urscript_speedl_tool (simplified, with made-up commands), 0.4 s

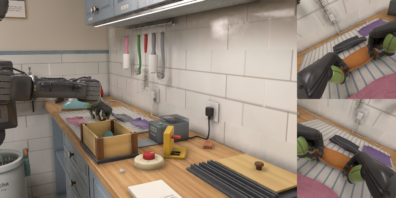R -253 378 1521, -19 94 27, 85 2 52, 0, tips 16 39 123, 18 53 124, 7 45 63, -10 43 56, -22 42 51. L -309 378 1619, 10 96 -26, -90 -2 -43, 0, tips 16 -39 123, 17 -54 124, 7 -45 63, -10 -43 56, -22 -42 51. Base. Camera 406, 0 17 99, 100 1 0

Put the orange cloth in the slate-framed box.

right: speedl(in_tool([0.010, 0.003, -0.026, -0.01, 0.01, 0.01]), a=5)
right: rq_move(255)
right: set_thumb([0.000, 0.000, 0.000])
right: set_index([0.000, 0.000, 0.000])
right: set_middle([0.000, 0.000, 0.000])
right: set_ring([0.000, 0.000, 0.000])
right: set_little([0.000, 0.000, 0.000])
left: speedl(in_tool([0.007, -0.007, -0.025, 0.00, 0.02, 0.00]), a=5)
left: rq_move(255)
left: set_thumb([0.000, 0.000, 0.000])
left: set_index([0.000, 0.000, 0.000])
left: set_middle([0.000, 0.000, 0.000])
left: set_ring([0.000, 0.000, 0.000])
left: set_little([0.000, 0.000, 0.000])
set_base([0.000, 0.000, 0.000])
